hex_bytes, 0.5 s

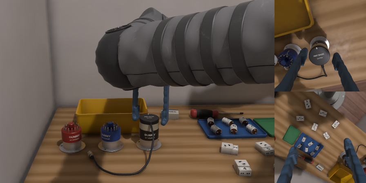R 332 134 760, 0 100 0, -65 0 -76, 124. L 41 340 806, 0 100 0, 94 0 -34, 68. Camera 431, 0 31 95, 100 -1 0

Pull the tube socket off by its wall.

80080080080080080000080D7E98757FB7FC7FFC57
